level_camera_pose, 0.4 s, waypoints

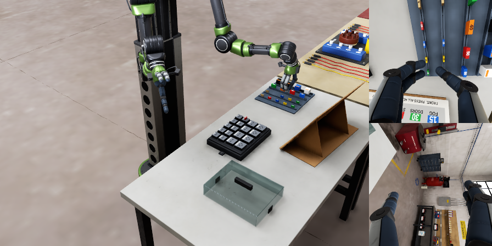R -100 707 1165, 22 17 -96, 4 -99 -17, 126, tips 0 -75 146, 12 74 147, -12 74 147. L 518 1037 1735, -8 99 -7, 79 11 61, 20, tips 0 19 146, 12 -18 146, -12 -18 146. Base. Camera 1966, -2 58 81, 100 4 0
R475677541522517404504401483126t500500500i500500500m500500500 L629759684492599493579511561020t500500500i500500500m500500500 B500500500

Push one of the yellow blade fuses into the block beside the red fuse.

L636768689493599492566510574020m500501500
